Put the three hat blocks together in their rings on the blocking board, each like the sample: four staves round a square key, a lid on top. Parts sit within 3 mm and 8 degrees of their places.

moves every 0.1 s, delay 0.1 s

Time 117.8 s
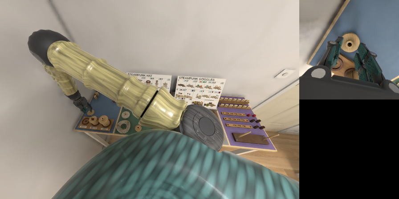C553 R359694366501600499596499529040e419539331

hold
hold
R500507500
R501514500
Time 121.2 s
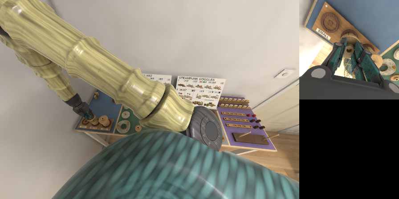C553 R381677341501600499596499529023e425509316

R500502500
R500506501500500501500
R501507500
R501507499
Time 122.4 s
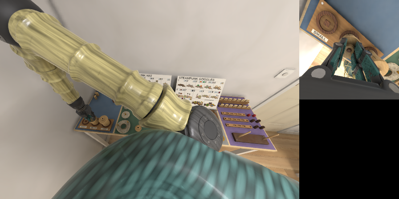C553 R381685341500600499596500529023e423516319

R500502500500500500514
R500502500500500500506
hold
hold
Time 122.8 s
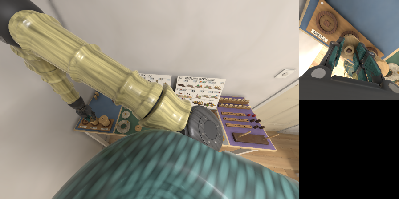C553 R381685341500600500596500529031e422516319

R500499499
R499490500
R499480504500500500504
R495474518500502500500
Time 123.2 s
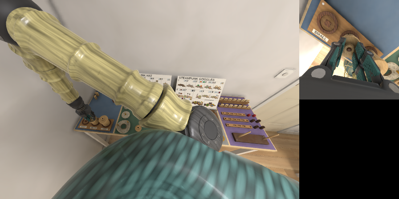C553 R381682341500600500596500529029e423515318

R490475532500505500500
R485484546500507501500e511500524
R484496553499507501500e508512531
R484503555499507500500e504521530
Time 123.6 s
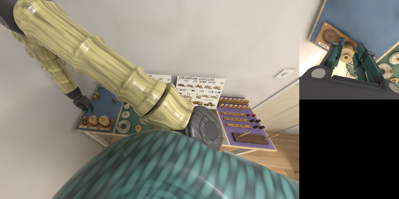C553 R376674356499600500598501522033e427511323

R483506554500507501500
R483509552501507501500
R483511552501507501500
R483514552501507501500
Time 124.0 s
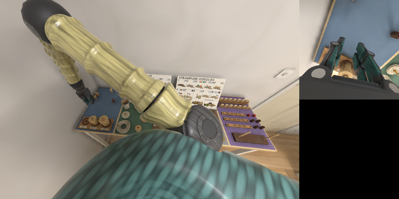C553 R369677379499600499599501511033e428522336

R483515552500507501500
R484517550500507501500
R485517545501507502500
R489515534501505502500
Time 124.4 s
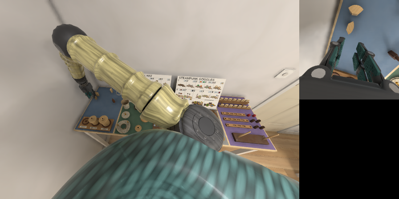C553 R361684401498600499600502501033e428539346

R492512522501503501500
R497507511
hold
hold
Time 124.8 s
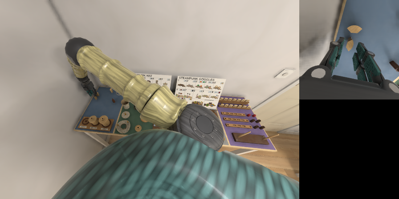C553 R359689410498600499600502497033e429551350

hold
R500507500
R500515500
R500520500
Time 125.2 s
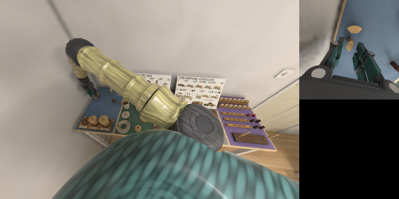C553 R359689410497600500600503497033e428552351

R499517500
R501514499
R500509500
R500506500
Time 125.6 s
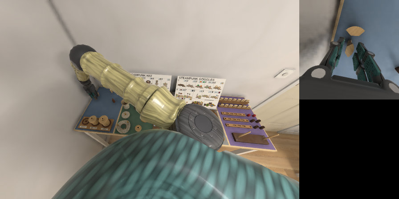C553 R359698410497600500600503497033e428558351

hold
hold
R500499499500500501479
hold
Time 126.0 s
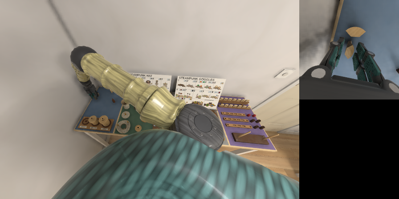C553 R359699410497600500600503497032e428560351

hold
R500499500
hold
R500499500500500500494
hold
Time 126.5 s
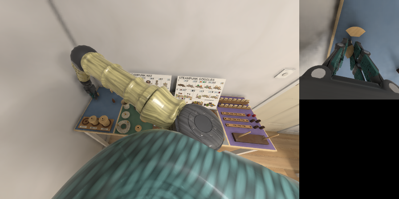C553 R359698410496600500600504497017e428559351

hold
R500494495500498500500
R500488489500493500500
R499486477500484500500
R499489464500476500500
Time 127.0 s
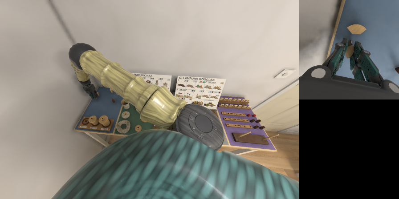C553 R359696408496600499600504501017e428556351

R500491457500471500500
R500492455500469500500
R500493454499469500500
R500495454499468500500
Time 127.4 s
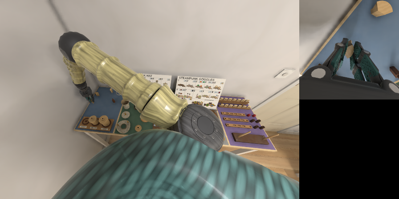C553 R359692391496600498591504541017e428544347

R499495454499468500500
R499495454499468500500
R499496454499468500500
R499497454499469500500
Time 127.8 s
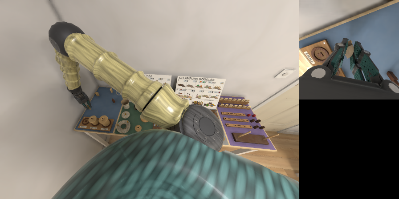C553 R359690371497600496562505578017e428536344

R500498456499470500500
R500501459499472500500
R500504470499479500500
R500507481499487500500
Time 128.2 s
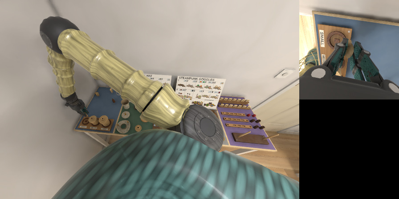C553 R358689353499600494521506598017e427533340

R500505492
hold
R500500500500500500500
hold
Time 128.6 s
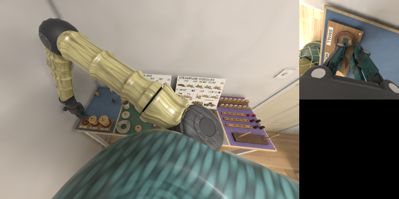C553 R359691347500600493510507599017e426534340

hold
R499498500
R500497501500499500500
R500500500
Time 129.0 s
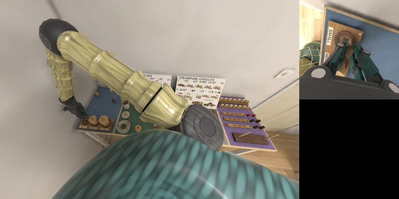C553 R358691347500600493510507599017e426534340

R500503500
R500505500
R500505500
R500505499
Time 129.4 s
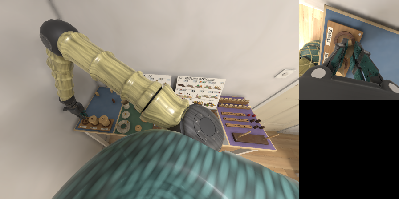C553 R358692348500600493509507599017e426535340

R500503499
R500502500
hold
hold
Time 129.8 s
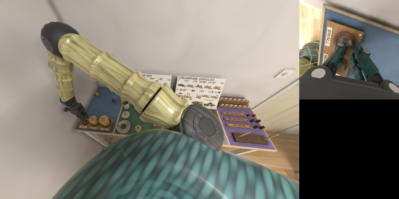C553 R358694348500600493509507599017e425536340

hold
hold
R500502499
R500504499
R500505500
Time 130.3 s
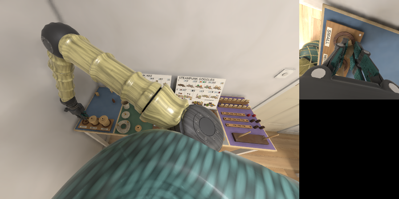C553 R358694348500600493509507599017e425536340

R500504500
hold
hold
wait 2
R500501500500500500514
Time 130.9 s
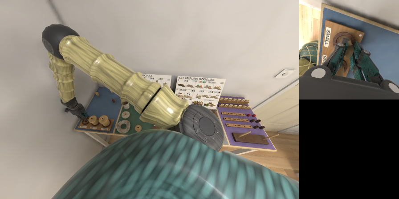C553 R358695348500600493509507599017e425538340

R500501500500500500506
hold
hold
R500495499
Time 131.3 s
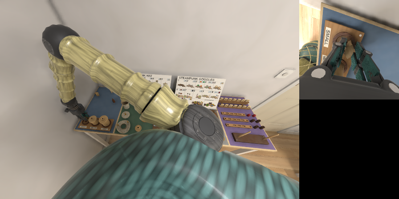C553 R358696348500600493509507599023e425538340

R500486499
R503477503500499500500e510482506
R510470510500496499500e516476511
R520473520499492498506
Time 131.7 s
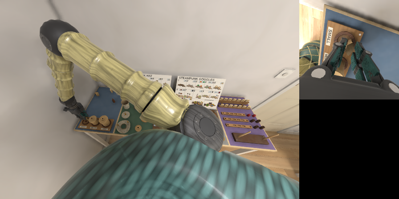C553 R359691348500600493508507599023e427533341

R529483530499487497500
R535493536500484497500
R537497537500484497500
R537498537500484497500
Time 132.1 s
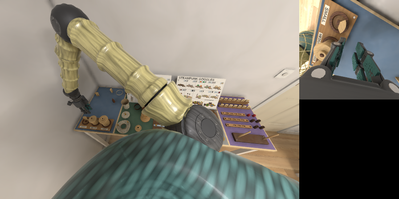C553 R370683359504600493491507599029e436526350

R537499537500483496500
R537500537501483497500
R536501537501484497500
R536501537501484497500
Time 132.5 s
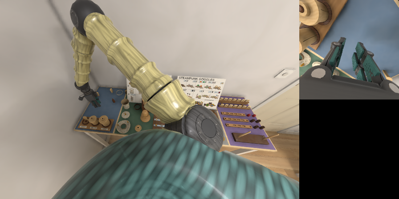C553 R386682376510599495467508594029e447525361

R537501537502484497500
R537502537502484497500
R536503537502483497500
R536503537502483497500e522502517
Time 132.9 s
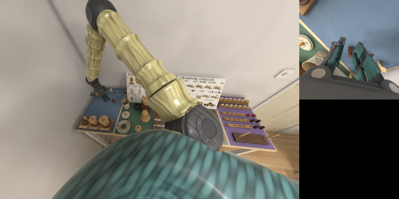C553 R402683392514599499446508583029e457525369

R536503537503484498500e523501516
R536504537503484498500
R537504537503484497500
R535505536502484497500
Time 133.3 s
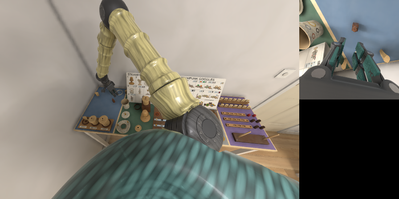C553 R415684406516599506429508570029e467526377

R533506534502485498500
R528507528502487499500
R520506520502491499500
R512504511502495499500
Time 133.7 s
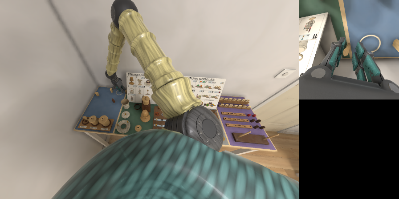C553 R431687422517598512414509550029e475527382

R504501504
hold
hold
hold
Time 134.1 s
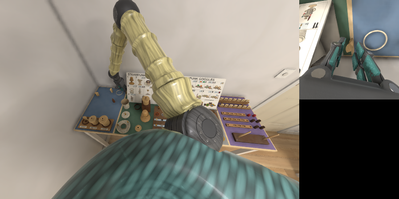C553 R434688426517597515412509546029e476528383

R500507500
R500514499
R499519499
R499519500
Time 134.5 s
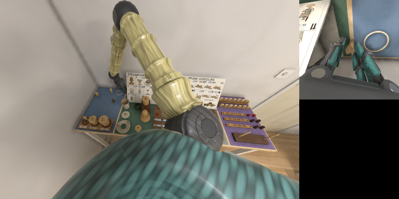C553 R434691426517597515412509546029e475530383

R500517500
R500512500
hold
R500501499
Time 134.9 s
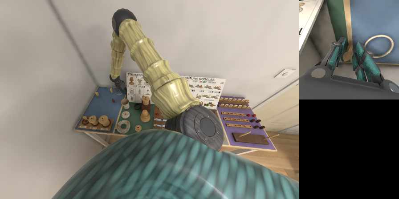C553 R434699426517597515412509546029e472536384

R500499499500500500483
hold
hold
hold
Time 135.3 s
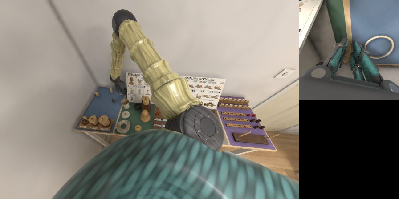C553 R434699426517597515412509546017e472537384

hold
R500500499500500500494
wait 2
R499491498500499500500e505493501
R496482494
R487475484501498501500
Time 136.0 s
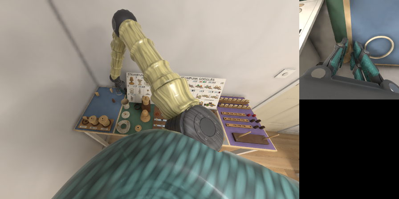C553 R434698425517597515412509546017e473536384

R478474472501497501500
R471473465501496501500
R470475462500496501500
R470477461500495502500
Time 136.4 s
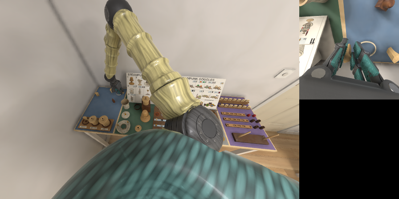C553 R428689417515597516410507543017e468525377

R469479461500495502500e483479477
R468481460500495501500e482482477
R467482459501495501500e482484476
R467484459501495502500e481485475
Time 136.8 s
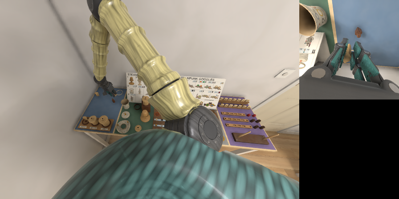C553 R413678398511598518407504535017e459515366

R467485459500495502500e481486474
R467487459500495502500e481488474
R467488459500495502500
R466490458500495502500
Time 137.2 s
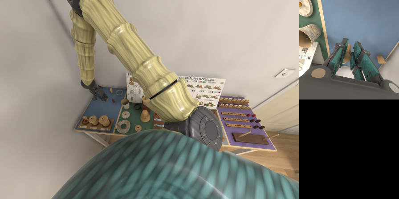C553 R400672383507598520404501529017e451509355

R466493457500495502500
R467497457500495502500
R467500458500495502500
R466505458500495502500
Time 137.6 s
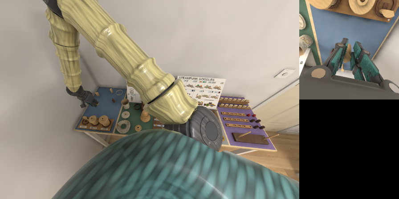C553 R384668363503598521402498521017e442507343

R467511460500495502500
R469520462500495502500e474518476
R473528466500496502500e473524477
R479536475500497502500e474529480
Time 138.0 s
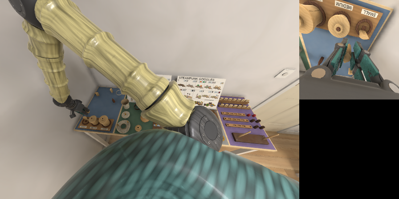C553 R370673346499598521401496514017e431512332

R486540484500497502500e476532483
R493535491e483528490
R498525497e489520494
R501512500e495509497
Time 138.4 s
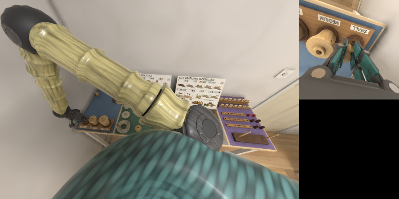C553 R364689337497598521401494510017e421525325

R501503500e498502498
R501500500
hold
hold
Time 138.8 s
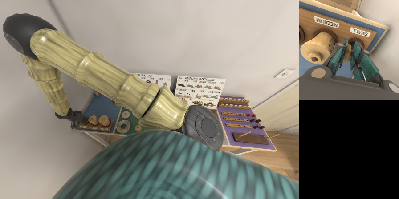C553 R364692337496598521401494510017e420528324

hold
hold
R501500501
hold
hold
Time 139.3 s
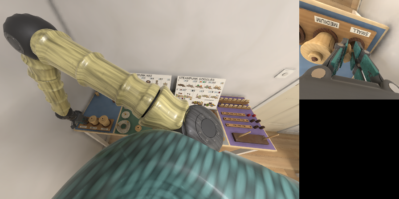C553 R364692338496598521401494510017e420528324

hold
R498501500
R497503500
R497503500
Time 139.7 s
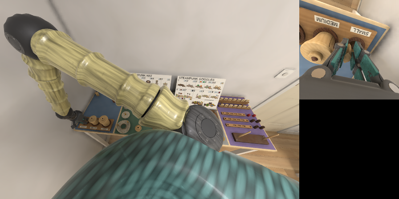C553 R363693338496598521401494510017e420528325

R497503500
R498503500
R499503500501500500500
R499503500
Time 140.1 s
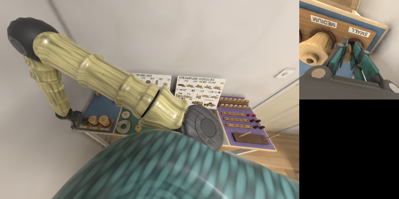C553 R362694338496598521401494510017e419530325

R500504500
R500505500
R500504500
hold
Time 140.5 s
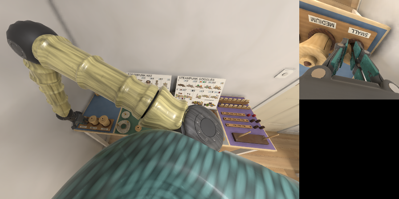C553 R362696338496598522401494510017e418531324

hold
hold
hold
R501501500499500500514
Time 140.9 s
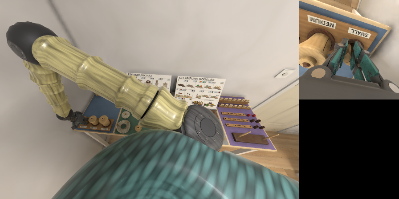C553 R362696338496597522401494510017e418532323

R501501500499500500506
R500501500
hold
R500494499
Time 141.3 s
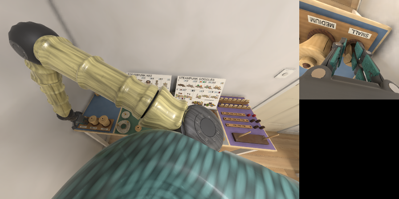C553 R362697338496598521401494510023e418532324

R500484500
R502473505500504500500
R505464513500512500500e517475515
R508463523499521500500e521476522
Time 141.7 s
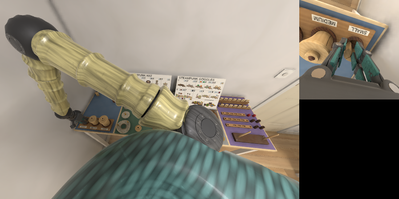C553 R363691339497598522401494512023e420527325

R511471533498528500500e520484524
R512481538497533500500
R513488539497535501500
R513492540498535501510
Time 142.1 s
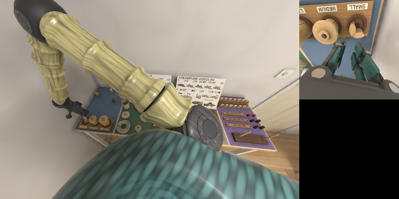C553 R366679349503598520410494543023e429519335

R513495539499535501500
R513497540499535502500
R513499540499535502500
R513500540499535502500
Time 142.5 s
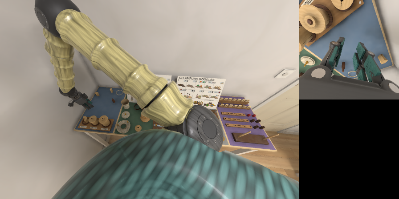C553 R372676368511599513450494586033e434520343

R513502539499535502500
R513503540500535503500
R512504539500535503500
R512504539501535502500
